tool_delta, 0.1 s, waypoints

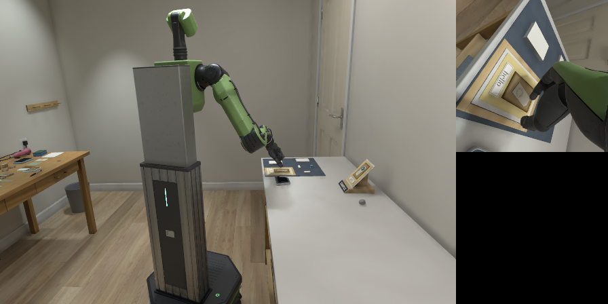R 272 514 1515, 45 81 -37, 33 24 91, 20, tips 15 22 125, 15 72 125, 6 43 74, -10 41 66. Base. Camera 561, -1 27 96, 100 4 0

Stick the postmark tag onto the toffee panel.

R500498499502499499499t500500500i500499500m500500500r500500499 B500500500
